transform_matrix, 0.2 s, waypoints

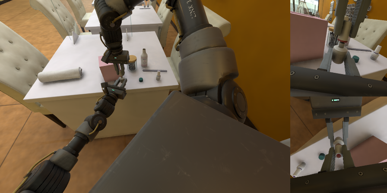R 506 -372 122, 0 -2 -100, 87 50 -1, 18. L 507 -375 63, 34 -94 0, -94 -34 0, 28. Camera 97 -61 525, 38 -50 -78, -79 -61 0
right matrix: -0.499 0.866 -0.002 0.506 0.866 0.499 -0.015 -0.372 -0.012 -0.010 -1.000 0.122; gripper: 0.018
left matrix: -0.003 -0.939 0.343 0.507 0.002 -0.343 -0.939 -0.375 1.000 -0.002 0.003 0.063; gripper: 0.028

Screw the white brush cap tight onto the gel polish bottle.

right matrix: -0.499 0.866 -0.001 0.506 0.866 0.499 -0.014 -0.373 -0.012 -0.008 -1.000 0.116; gripper: 0.000
left gripper: 0.000
